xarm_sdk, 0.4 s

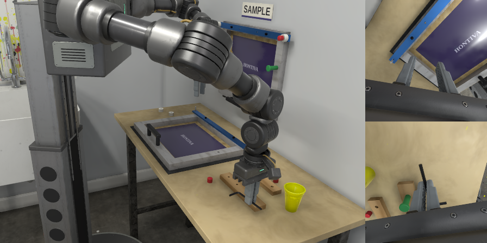R 564 -304 63, 0 2 -100, -80 -60 -1, 5. L 400 340 170, 0 0 -100, -50 -87 0, 40. Base. Camera 414 -1086 602, -6 93 -37, 100 7 3
right.set_servo_cartesian([563.6, -304.0, 63.4, -179.4, 1.1, -52.8])
right.set_gripper_position(37)
left.set_servo_cartesian([400.2, 339.8, 169.6, 179.8, 0.0, -29.9])
left.set_gripper_position(313)
base.move(0.0, 0.0, 0.0)

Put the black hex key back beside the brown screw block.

right.set_servo_cartesian([567.0, -328.5, 16.3, -180.0, 0.3, -53.2])
right.set_gripper_position(0)
left.set_servo_cartesian([400.5, 339.7, 169.4, 179.8, 0.1, -29.9])
